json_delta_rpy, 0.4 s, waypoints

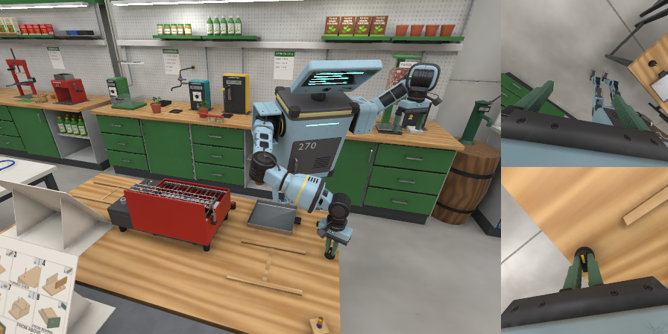R 548 -140 889, 0 0 -100, -79 -62 0, 12. L 298 314 1258, 0 0 -100, 0 -100 0, 110. Base. Camera 1163 -613 1615, -86 22 -46, 24 97 0

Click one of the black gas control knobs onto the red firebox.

{"right": {"position": {"x": -41.8, "y": -70.5, "z": 78.9}, "rotation": {"roll": -0.3, "pitch": -0.1, "yaw": -14.6}, "grip": 0.00}, "left": {"position": {"x": -0.1, "y": 0.0, "z": 0.1}}, "base": {"forward": -0.2, "left": -0.1, "turn_left": 0.0}}
